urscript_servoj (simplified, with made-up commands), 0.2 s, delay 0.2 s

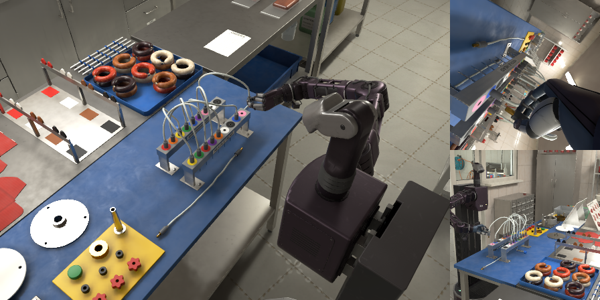R joints 67 80 -92 74 8 54 -14, 525 -386 175, 95 20 -24, -20 98 1, 10, tips 12 27 104, 19 49 106, 4 50 105, -9 36 47, -18 35 43. Torso joints 742. Base. Camera -90 512 1077, 43 -53 -73, -77 -64 0
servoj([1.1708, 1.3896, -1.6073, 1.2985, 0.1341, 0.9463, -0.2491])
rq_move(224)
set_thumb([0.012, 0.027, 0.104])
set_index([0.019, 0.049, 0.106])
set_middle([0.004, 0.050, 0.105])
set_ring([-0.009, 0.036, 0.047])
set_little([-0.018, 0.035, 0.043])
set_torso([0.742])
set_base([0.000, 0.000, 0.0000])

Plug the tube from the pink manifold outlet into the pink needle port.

servoj([1.1549, 1.3732, -1.6079, 1.2795, 0.1453, 0.9475, -0.2671])
rq_move(255)
set_thumb([0.016, 0.053, 0.093])
set_index([0.018, 0.035, 0.100])
set_middle([0.005, 0.039, 0.099])
set_little([-0.018, 0.035, 0.042])
set_base([0.000, 0.000, 0.0001])
